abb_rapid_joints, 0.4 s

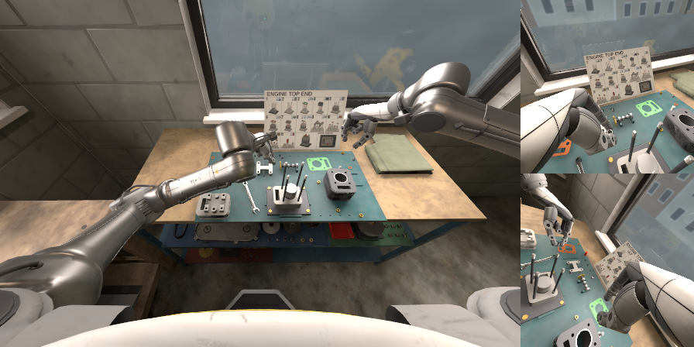R joints 45 82 -38 129 77 -60 25, 575 -297 298, 0 0 -100, 82 57 0, 12, tips 15 31 134, 16 71 135, 7 47 80, -11 44 71. L joints 45 25 -51 125 24 -90 91, 569 -45 225, -1 -47 -88, -100 -3 3, 1, tips 16 -37 134, 17 -61 136, 7 -48 73, -11 -45 64. Torso joints 822. Base. Head 0 50. Camera 133 -2 666, 64 0 -77, 0 -100 0
T_ROB_R: MoveAbsJ [45.1,81.9,-37.9,128.9,77.1,-60.1,25.0], vmax, fine, tool0;
T_ROB_R: g_MoveTo 11.7;
T_ROB_R: Set_thumb [15.4,31.0,134.0];
T_ROB_R: Set_index [16.1,70.6,135.3];
T_ROB_R: Set_middle [7.2,47.2,80.2];
T_ROB_R: Set_ring [-10.9,43.9,70.8];
T_ROB_L: MoveAbsJ [44.5,25.3,-50.6,125.3,24.2,-89.9,90.7], vmax, fine, tool0;
T_ROB_L: g_MoveTo 0.8;
T_ROB_L: Set_thumb [16.3,-37.3,134.5];
T_ROB_L: Set_index [17.4,-60.7,135.8];
T_ROB_L: Set_middle [6.9,-48.0,73.1];
T_ROB_L: Set_ring [-10.7,-44.6,64.2];
Set_torso [822.4];
Set_base [0.0,0.0,0.0];
Set_head [-0.1,50.0];

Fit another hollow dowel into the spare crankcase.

T_ROB_R: MoveAbsJ [45.3,81.7,-38.1,128.8,76.9,-60.3,25.1], vmax, fine, tool0;
T_ROB_R: g_MoveTo 11.3;
T_ROB_R: Set_index [16.2,71.0,135.3];
T_ROB_R: Set_middle [7.1,47.2,80.3];
T_ROB_R: Set_ring [-10.9,43.8,70.6];
T_ROB_L: MoveAbsJ [47.0,14.6,-58.7,131.3,13.3,-110.7,106.8], vmax, fine, tool0;
T_ROB_L: g_MoveTo 0.6;
T_ROB_L: Set_thumb [17.3,-46.3,131.4];
T_ROB_L: Set_index [18.4,-52.0,132.9];
T_ROB_L: Set_middle [6.9,-48.0,70.0];
T_ROB_L: Set_ring [-10.7,-45.6,62.2];
Set_base [0.0,0.2,0.0];
